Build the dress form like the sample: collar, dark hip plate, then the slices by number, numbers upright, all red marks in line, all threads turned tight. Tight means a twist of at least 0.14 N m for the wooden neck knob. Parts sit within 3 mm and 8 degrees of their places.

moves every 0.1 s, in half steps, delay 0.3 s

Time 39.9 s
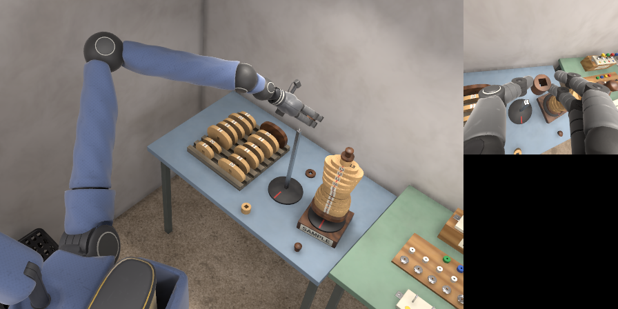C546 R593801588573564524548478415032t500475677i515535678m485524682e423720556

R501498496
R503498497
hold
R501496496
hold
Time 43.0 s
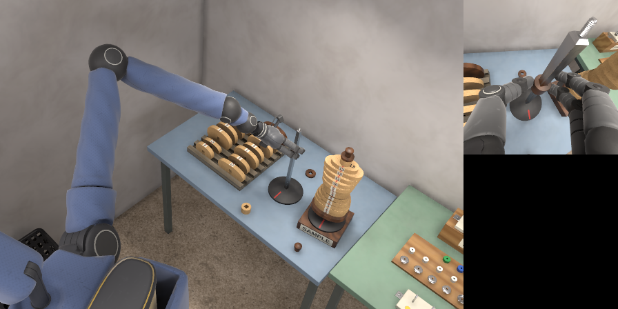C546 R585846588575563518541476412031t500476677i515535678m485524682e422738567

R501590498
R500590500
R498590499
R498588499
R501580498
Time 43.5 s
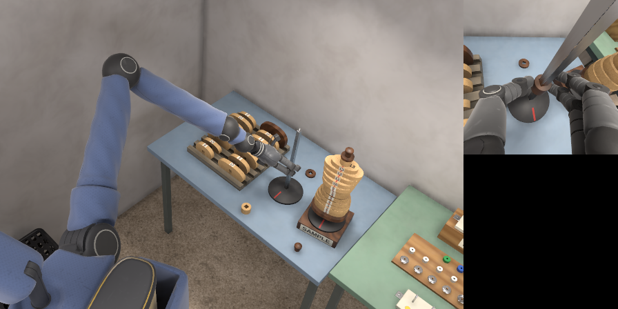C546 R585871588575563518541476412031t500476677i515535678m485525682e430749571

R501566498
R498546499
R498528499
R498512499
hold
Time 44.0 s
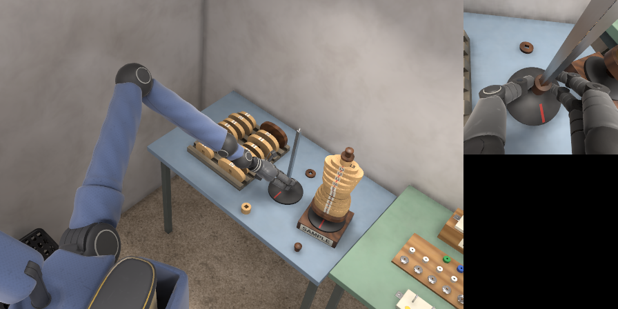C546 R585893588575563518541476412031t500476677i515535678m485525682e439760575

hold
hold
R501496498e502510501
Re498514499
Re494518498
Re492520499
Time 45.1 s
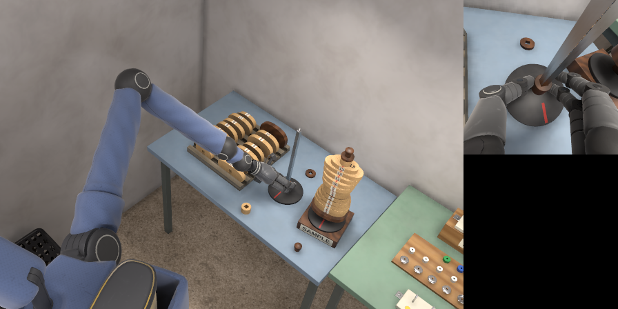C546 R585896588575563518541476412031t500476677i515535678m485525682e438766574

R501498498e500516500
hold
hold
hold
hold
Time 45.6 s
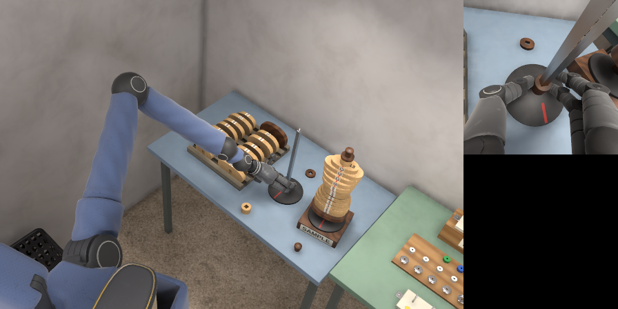C546 R585896588575563518541476412031t500476677i515535678m485525682e435769573

hold
R498496499t500498500m500491498
Rt500499500m500497499
R496494499i500501500m500501500
R491490496t500499500i500503500m500503500
R477478493t500498500i500504500m500503500
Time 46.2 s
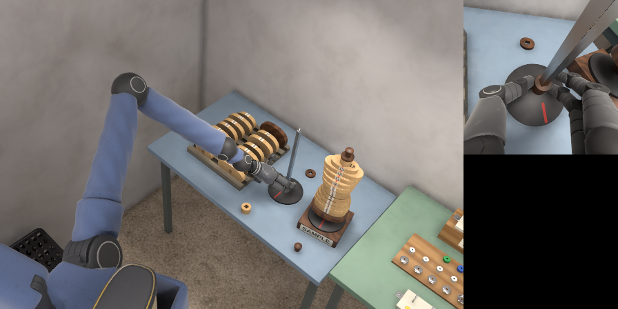C546 R585895588575563518541476412032t500476677i515535678m485525682e435769573

R463466490t500495500i500505500m500504499
R454454486496502499500t500487500i500512500m500515497
R452450486491504496500t500480500i500519500m500519497
R462454487481506488500t500476499i500524500m500523497
R473458492472508483500t500474499i500526499m500524498
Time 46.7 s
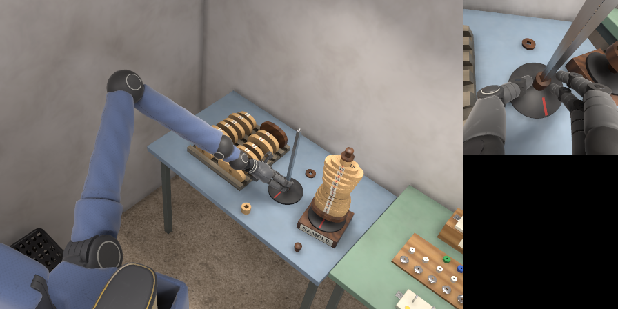C546 R580892587575563518541477412039t500472677i515539678m485529682e430765572

R480464496468510483500t500473500i500527500m500525499
R482462497466512482500t500477500i500521501m500523500
R482460502466512482500t500474500m500526500
R480458507465514486500t500484500i500509499m500517500
R478456513463514490500m500510499
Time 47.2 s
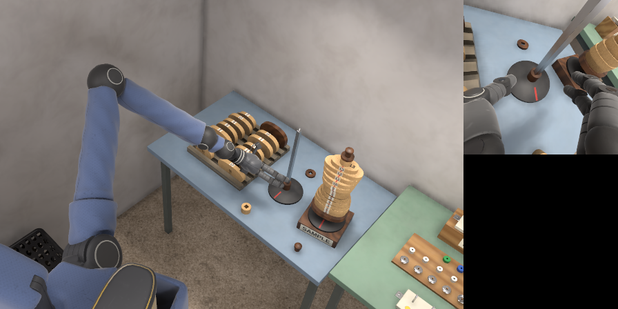C546 R571880585582557503533457416109t500437677i515573679m485562678e416759570

R474452522464514493500t500495499e484526509
R472448534467516498500e500510504
R469446546468518505500t500498500i500499500
R469446559471520514500i500498500
R467446573476520523500t500501500
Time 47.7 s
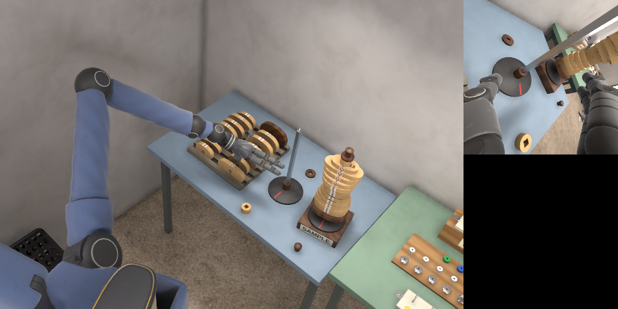C546 R565869587587544477518429433152t500412677i515590678m485588678e406764571

R473452582485518528500
R481458583491516533500
R490470575498512533500
R497478569502510533500
R500486560505506530500
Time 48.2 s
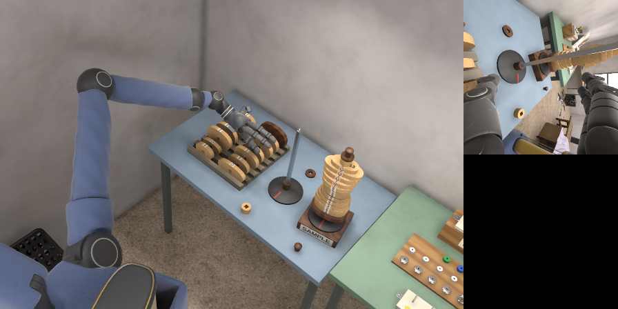C546 R556856604574548452520417448152t500410677i515588678m485588678e409765571

R503492553509504527500
R506496545510504525500
R509498542510502523500
R511502539511500521500
R512504535511500521500
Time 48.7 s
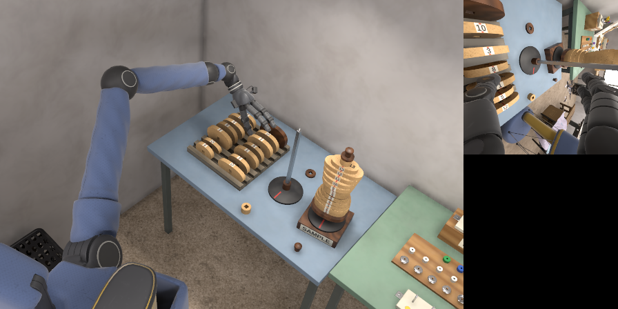C546 R553851622554567448538426445152t500410677i515588678m485588678e430760570

R513504533512500520500
R514506531512498520500
R514508529512498518500
R514508529512498518500
R515508527512496518500
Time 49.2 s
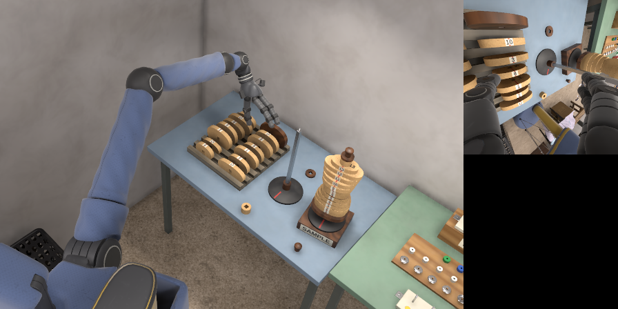C546 R556853634538580454551440438152t500410677i515588678m485588678e450758567

R518510524513496516500
R521512523514496514500
R521514523516496515500
R522516521516494515500
R524516520516494515500
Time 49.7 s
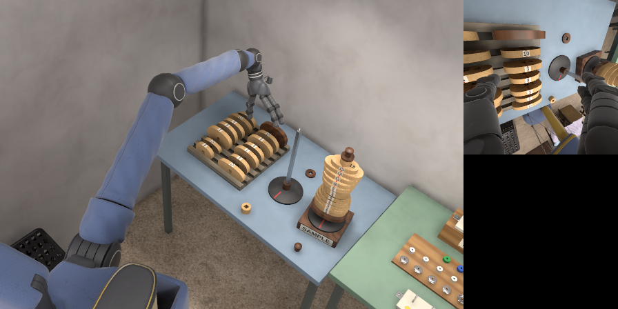C546 R559856642525590464561456434152t500410677i515588678m485588678e468760563

R525518518516494515500
R525520518516492513500
R528522515517492511500
R531524514517492511500
R532526512517490511500
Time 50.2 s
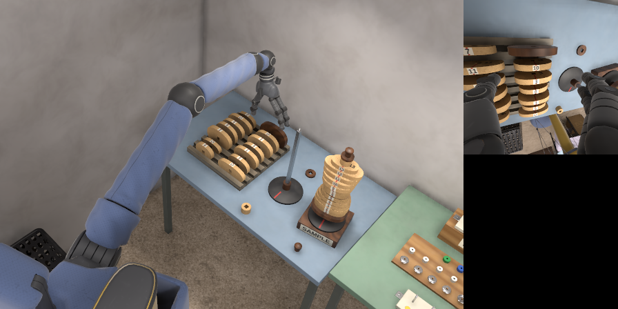C546 R565861649513596477569475432152t500410677i515588678m485588678e484765559

R532526512519490512500
R532524512520492510500
R527520508516492508500
R512510502
hold
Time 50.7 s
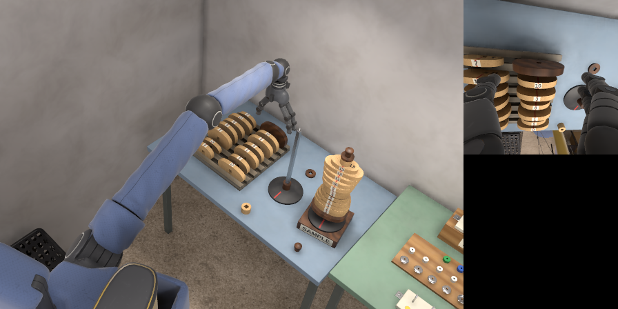C546 R574869655503600493577493436152t500410677i515588678m485588678e498773553

hold
R496496494
R496506494
R491528495
R489548496
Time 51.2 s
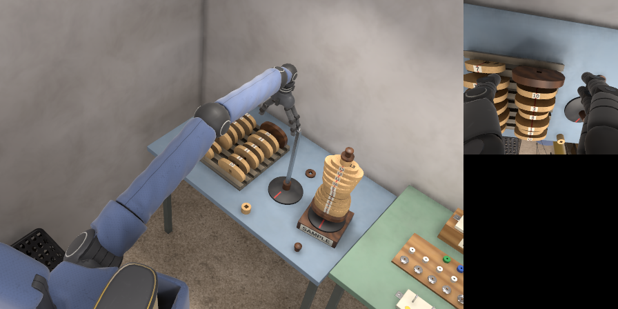C546 R577872657500600500579500439152t500410677i515588678m485588678e504777551

R489558496
R493558495501500498500
R493552495
R495538496
R495518496
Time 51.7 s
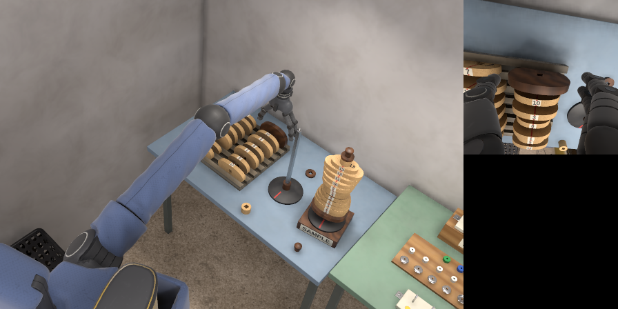C546 R576882657499600500579500439152t500410677i515588678m485588678e504780552

hold
R498494493
hold
Rt500496497m500498500
Rm500495500
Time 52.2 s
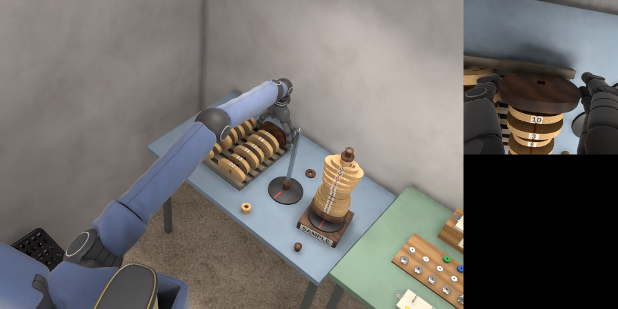C546 R576891657500600500579500439152t500410677i515588678m485588678e504784553

Rt500498498m500495501
Rt500502500m500494501
Rt500504501m500494501
Rt500504501
Rt500504501m500495500
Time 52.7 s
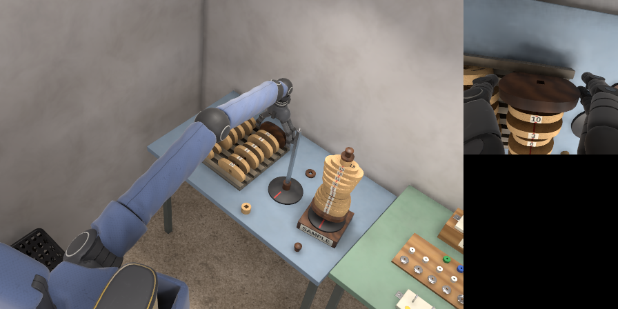C546 R576891657500600500579500439152t500407674i515588678m485584678e504784553

Rt500504501m500495500
Rt500504501m500495500
Rt500502500m500494500
Rm500493501
Rm500493501
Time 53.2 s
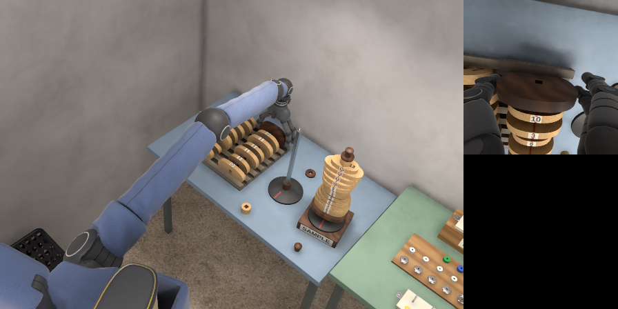C546 R576890657500600500579500439148t500412675i515588678m485577679e504784553

Rt500503500
hold
Rt500504501
R496494494
R494494493
hold
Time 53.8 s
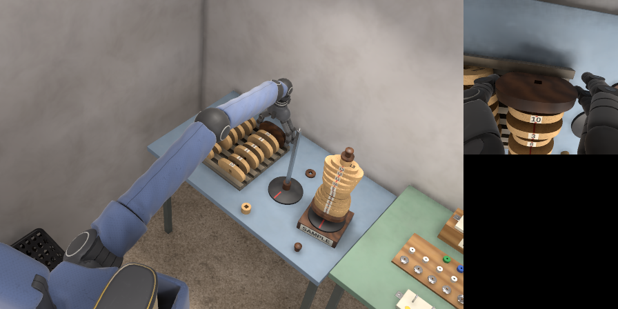C546 R576891657500600500579500439148t500412674i515588678m485576678e504784553

hold
hold
R498474495
R498450495
R496426494
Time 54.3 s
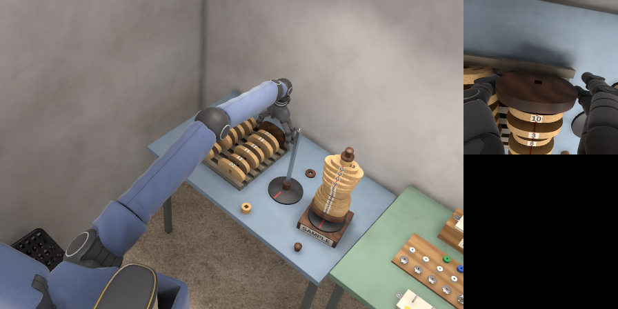C546 R575890657500600500579500439147t500412674i515588678m485576678e504784553

R496412494
R497400497497502497500
R496394500497502492500
R489410506493504484500
R487424510492504477500
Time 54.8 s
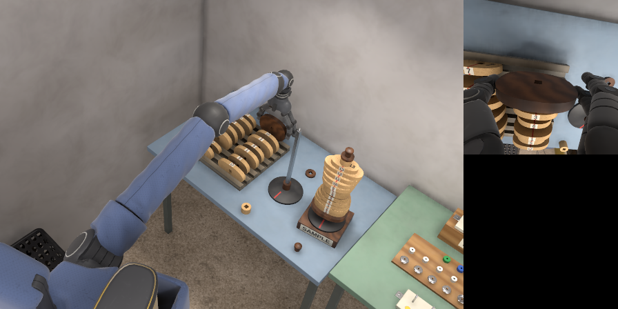C546 R575877657500600500579500439147t500412674i515588678m485576678e502776551

R484440513490504477500e444522540
R485446511492504476500e445528541
R486452509492504476500
R488456508493504474500
R491460507495502474500
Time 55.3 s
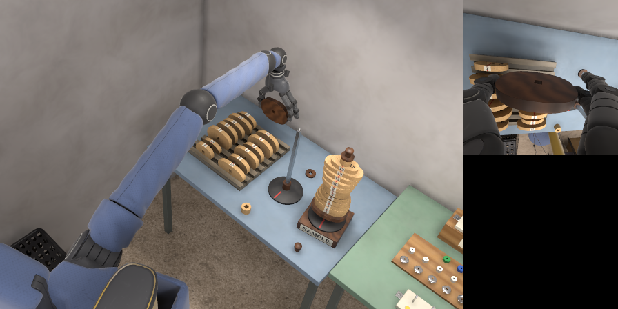C546 R574856660516599494576484437147t500412674i515588678m485576678e490768556

R490464505497500475500
R490466505499500476500
R490470503499500476500
R492472503499500474500
R492474503502500473500
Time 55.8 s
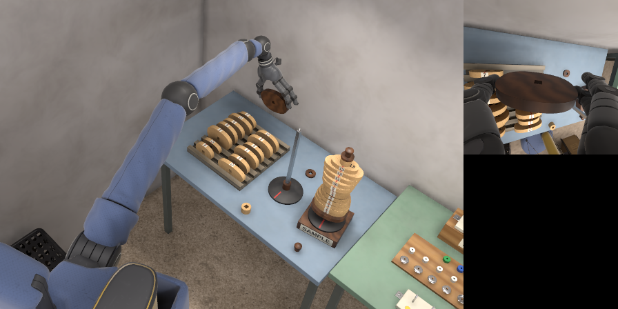C546 R572845663537592488569464437148t500412674i515588678m485576678e475765562

R491476501502498473500
R493476497503498471500
R491476495505496470500
R492476493509494467500
R492476486511494466500
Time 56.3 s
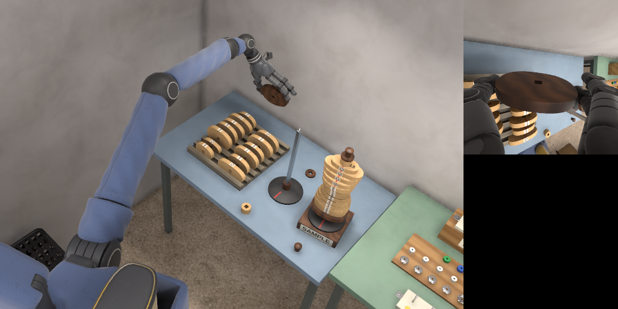C546 R571839665558581489559449437148t500412674i515588678m485576678e459761566

R493478480513492466500
R496480473515490467500e448480497
R496480466519488469500
R498478461522488472500
R499474452523486475500
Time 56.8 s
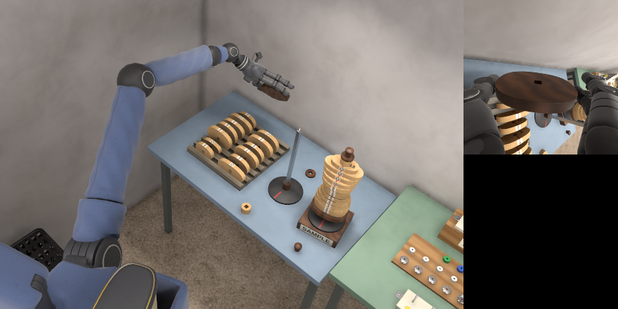C546 R570833663580560498545439435148t500412674i515588678m485576678e440753566

R500472444524484477500
R502468439525484480500
R503464431528484483500
R505460427529482486500
R505456420530480490500
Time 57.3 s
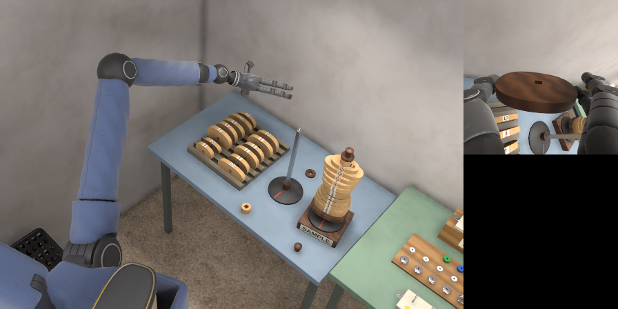C546 R569827652591537519538442428148t500412674i515588678m485575678e428740560

R505454416528480494500
R507450410529480496500
R510444409530480499500
R510442407530480501500
R508440407529478503500e492476477
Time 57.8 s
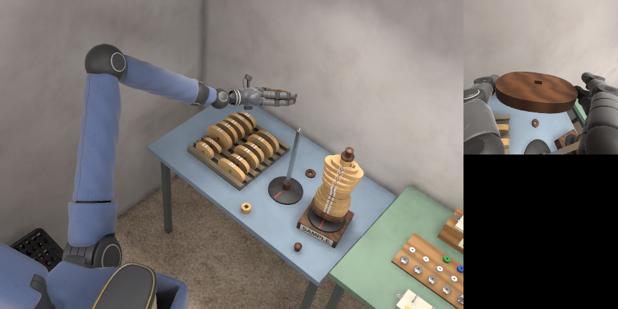C546 R570816633589518542545457422148t500412674i515588678m485575678e424726550

R508440407528478505500e456512509
R507440410526480506500e439542534
R505450427521484506500e453552544
R504460446516488504500e471550542
R504476467508492501500e488536530
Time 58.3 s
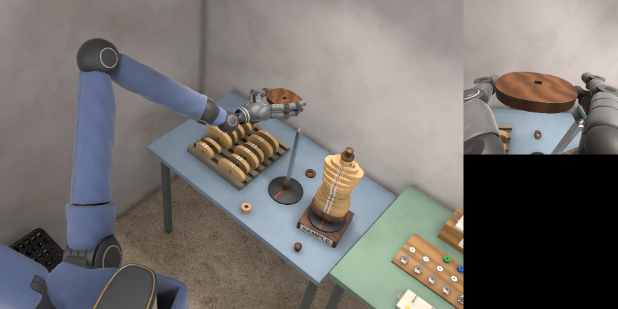C546 R571801609579505562561480424148t500412674i515588678m485576678e420717542

R503490486e501520515
R504496495500500500500e504508506
hold
hold
R511498489e504528523
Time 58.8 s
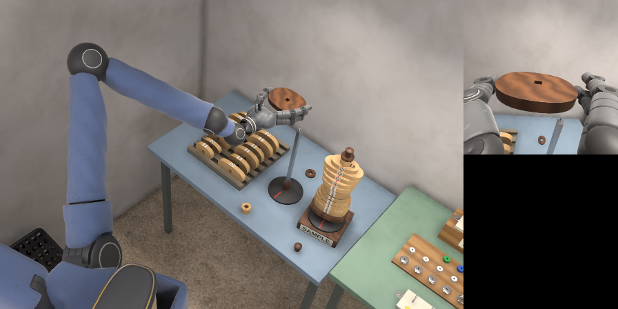C546 R571793598572500569569491428148t500412674i515588678m485576678e412726549

R527498476502498501500e508558546
R547500462e532566551
R562502451500498500500
R557500452500498500500
R543498461
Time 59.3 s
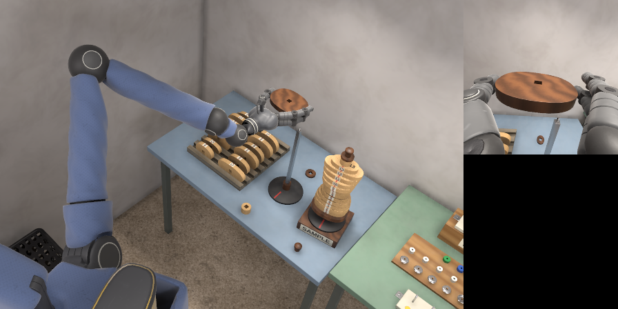C546 R574793595572500569569492428148t500412674i515588678m485576678e412731554

R524496477
hold
hold
hold
hold
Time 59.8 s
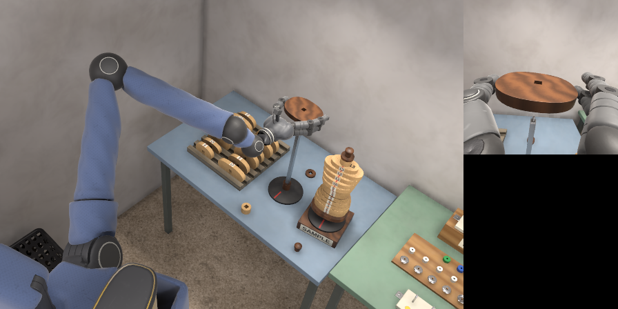C546 R586794586571500570570492429148t500412674i515588678m485576678e423743562

hold
R501498498
R503500499
hold
hold
R501496496
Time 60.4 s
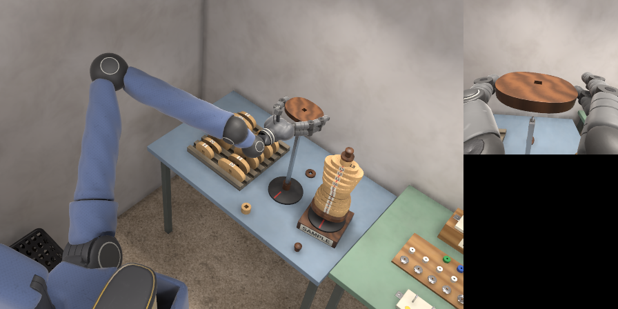C546 R586794586571500570570492429148t500412674i515588678m485576678e423742562

hold
R500502496
R498522495
R498546495
R497564497500502500500
R497568497e535480488
R497560497e539482487
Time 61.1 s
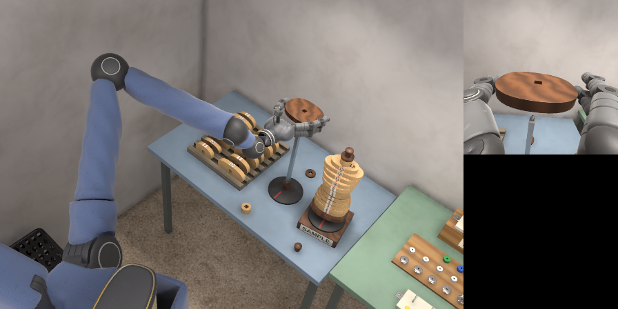C546 R586796586571500570570492429148t500412674i515588678m485576678e424743562

R500546496e535490492
R499532497e527496496
R499520497e520496497
Re513498499
hold
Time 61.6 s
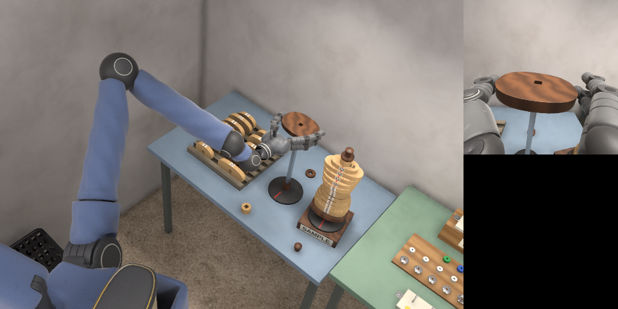C546 R586813586572500570569492428148t500412674i515588678m485576678e432740560

hold
R501502498
R501522498
R501548498e545500496
R501574498e553524508
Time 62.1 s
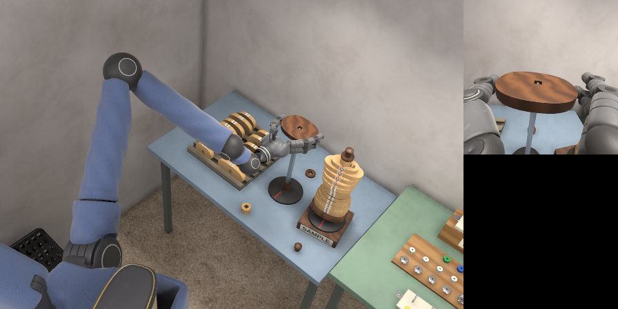C546 R586816586572500570569491428148t500412674i515588678m485576678e434740560

R501592498502502501500e556552522
R499600497e565566527
R499600497e576572525
R501598496e578586526
R499600497e568610531
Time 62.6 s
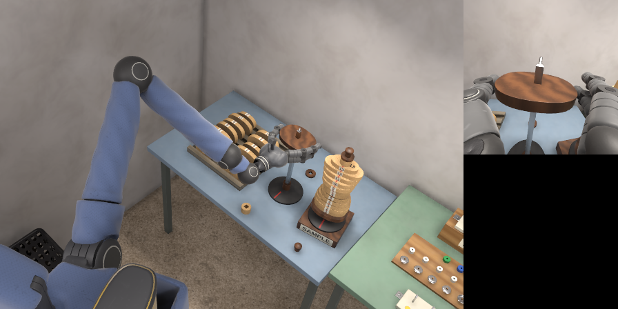C546 R586831586572500569569492428148t500411674i515588678m485575678e442745562

R498598499m500496501e555630534
R498598499e554632527
R498598499e550630520
R499598497e541626516
R499592497e527622513
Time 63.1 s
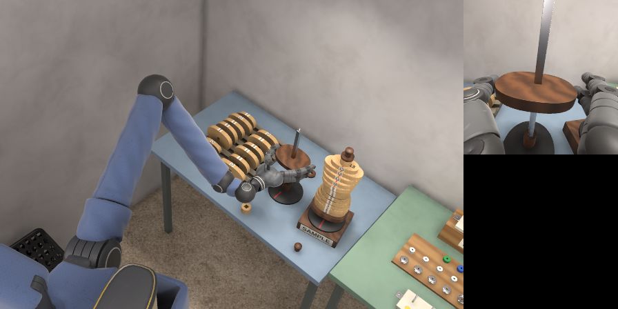C546 R586859586572501569569492428148t500411674i515588678m485575678e458769570

R499582497e516614508
R499562497e509586505
R499540497e506556502
R499516497e503528499
Re503510497
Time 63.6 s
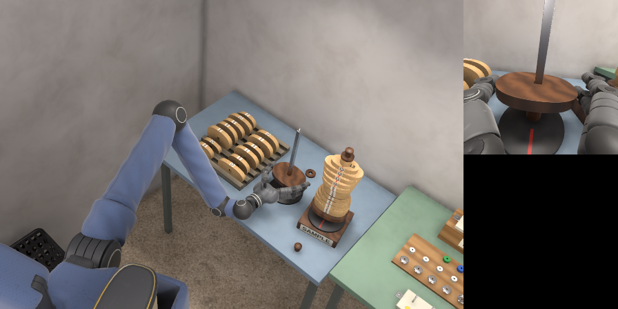C546 R586884586572501569569492428148t500412674i515588678m485576678e467799574

hold
hold
R482486486t500503501m500496501
R462474477500504500500t500501500m500499500
R436464484500514500500t500499500i500501500m500501500e476432501
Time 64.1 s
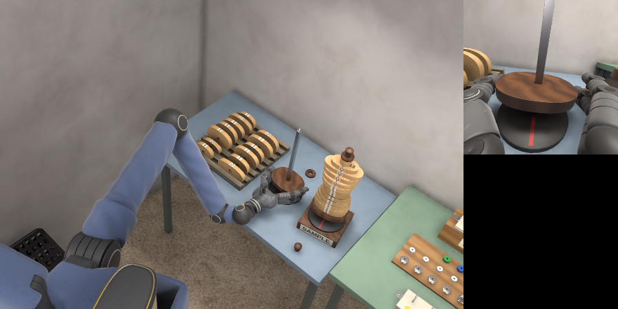C546 R586890586572500569569492428148t500412674i515588678m485576678e468806574

R413458503502526501500t500496499i500502500m500501500e455396500
R395454521499532502500t500495500i500502500m500501501e438372495
R390454530497534503500t500495501m500508501e426368491
R396458535493532508500t500499502m500509500e416372484
R404460538488530515500i500499501m500507500e406372476
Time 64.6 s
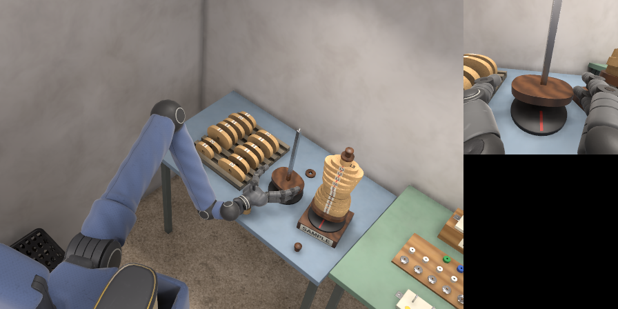C546 R574885583579500562562492422150t500411674i515590678m485578678e463793574

R412462539484524519500t500502501i500498500e420366462
R420466540479518526500m500501500e453362445
R440470539475512531500t500501501
R458474537474506533500
R472482532476500534500
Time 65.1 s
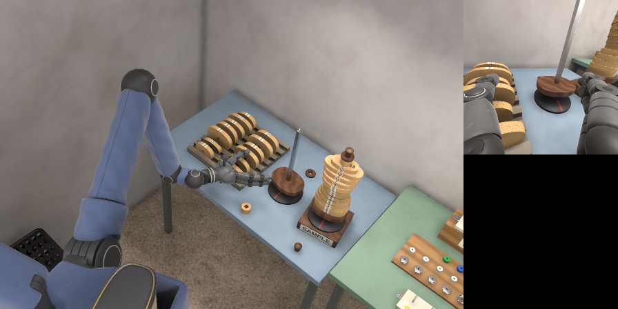C546 R549874592592511538539489408152t500408676i515590678m485589678e442759569

R482484530478496534500
R490488526478494534500
R497490525478492534500
R503492525478490534500
R507494522478488534500
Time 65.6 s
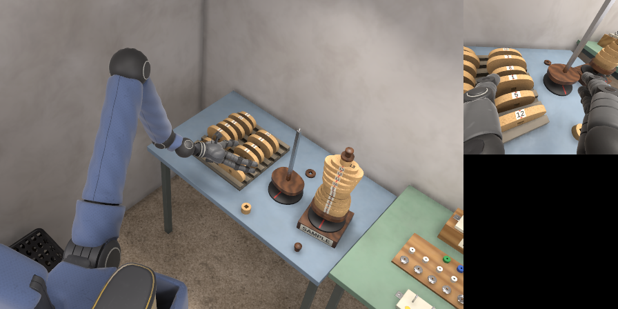C546 R537870602586543528539480410152t500409677i515589678m485589678e442728551

R509496521480488535500
R511498521482488534500
R514500520482488534500
R515500521482486534500
R518502520482486534500
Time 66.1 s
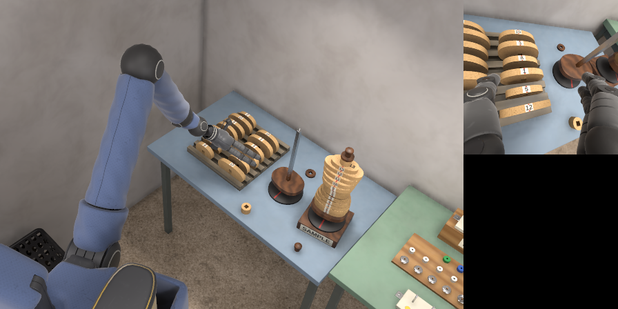C546 R537870608567571523553476419152t500409677i515589678m485589678e455714535

R518504520482488534500
R518506520482488534500
R517506522482488534500
R519506522484488535500
R518508524484490535500
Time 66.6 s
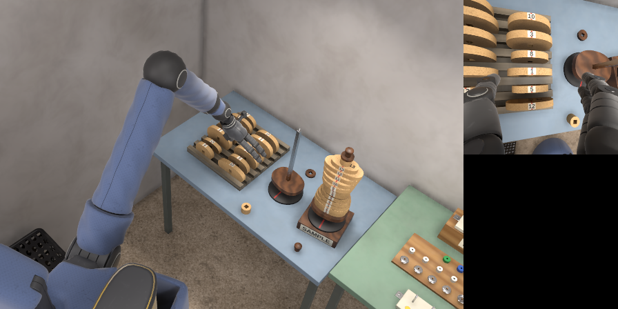C546 R540872614539591516569483429152t500409677i515589678m485589678e472714528

R515510521486492531500
R509510521487494527500
R503506514493496519500
R500500504497498507500
hold
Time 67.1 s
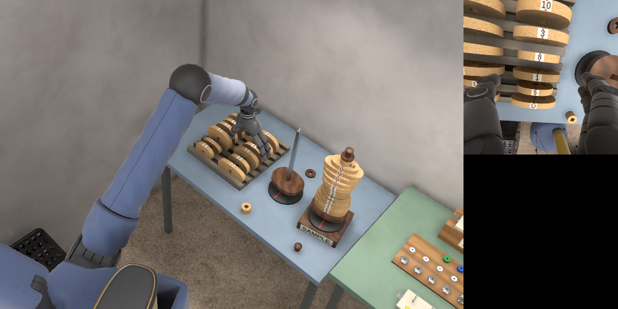C546 R544875620508600504579496439152t500409677i515589678m485589678e488725529

R497494497
hold
hold
hold
R497498501
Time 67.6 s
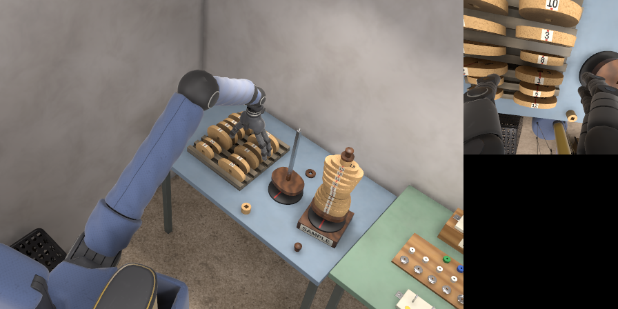C546 R545876622500600500580500440152t500409677i515589678m485589678e493730531

hold
hold
hold
R497506497t500505500i500495500m500496500
R497516497
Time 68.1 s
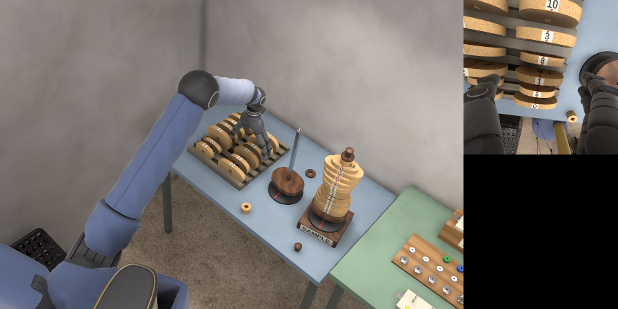C546 R545876623500600500580500440152t500409677i515589678m485589678e493730531

R499524497t500504500i500495500m500496500
R501528498t500503500i500496500m500496500
R500536496t500503500
R497544497t500499500i500499500m500501500
R496548499t500504501i500496501m500498501
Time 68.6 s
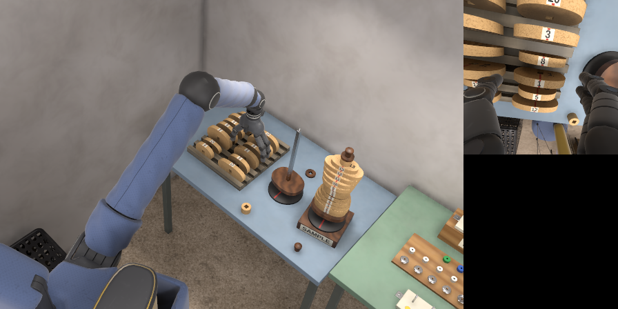C546 R545880622500600500580500440146t500415677i515583678m485584679e494732532

R498544499t500502500i500500499m500499500
R499524497t500503501i500497501m500498501
Rt500499499i500502500m500500499
Rt500502500i500499501m500500499
Rt500506501i500495501m500497501
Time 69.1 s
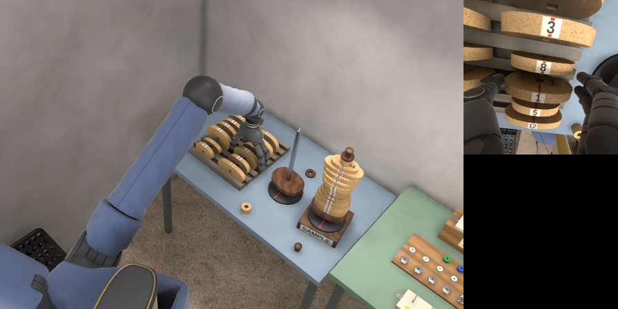C546 R545893622500600500580500440138t500419678i515579678m485581679e496738535

R498498499t500499499i500501499m500500499
hold
Ri500504499
Rt500503500m500495500
Rt500506501m500487502
